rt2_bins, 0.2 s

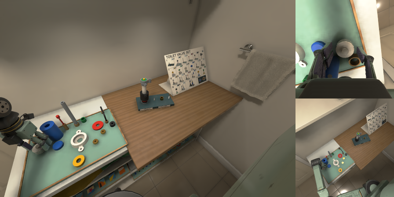R 714 255 838, 0 0 -100, 39 92 0, 68. Base. Camera 229 -44 1342, 65 -40 -64, -52 -85 0

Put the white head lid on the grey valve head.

0 128 128 128 128 128 128 111 128 128 128
